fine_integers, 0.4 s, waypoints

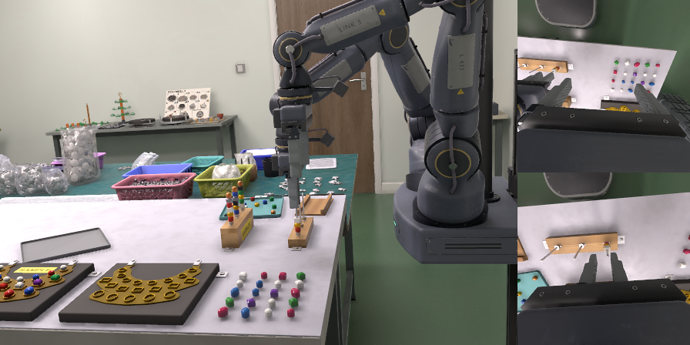R 406 160 958, 0 0 -100, -2 100 0, 23. L 363 331 1079, 0 0 -100, 0 100 0, 110. Base. Camera 208 1390 1297, 22 -95 -21, -98 -20 -8
40624,16007,95765,322,-31397,15,2287,36271,33064,107928,0,-31396,9,11000,0,0,0

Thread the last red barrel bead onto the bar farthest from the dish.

46881,3926,96109,-7048,-30564,10,2287,36273,33044,107936,0,-31406,-10,11000,7,-4,0
